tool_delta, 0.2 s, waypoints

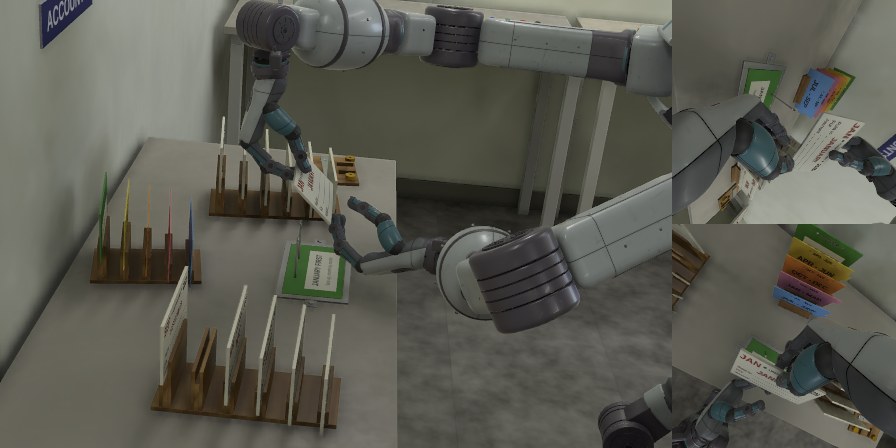R -9 702 1724, 69 73 -4, -72 69 3, 0, tips 21 49 153, 34 67 155, 9 68 154. L 86 785 1723, -63 -47 63, 61 -79 2, 22, tips 21 -37 153, 30 -79 154, 6 -79 154. Base. Camera 907, 4 42 91, 100 -8 0

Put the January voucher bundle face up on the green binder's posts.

R496500502501500500500t505538482i496482491m499484491 L507500506500500500501t500500500i500500500m500500500 B500500500
